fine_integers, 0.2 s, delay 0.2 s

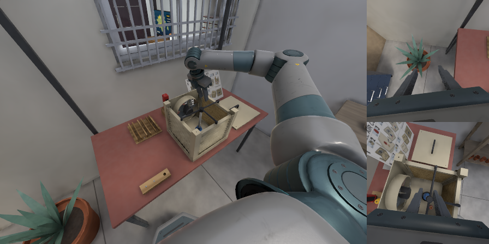R 613 -435 350, 7 -38 -92, -98 -20 1, 35. L 459 486 373, 38 17 -91, 42 -91 0, 69. Base. Camera 124 -35 777, 61 -33 -72, -47 -88 0
61343,-43521,34992,22044,-18033,4402,3479,45939,48630,37284,-29152,-6410,-6438,6901,0,0,0

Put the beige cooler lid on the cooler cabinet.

61380,-43641,34858,22055,-18040,4393,3479,45940,48491,37353,-29123,-6398,-6459,6901,-2834,-10301,1519
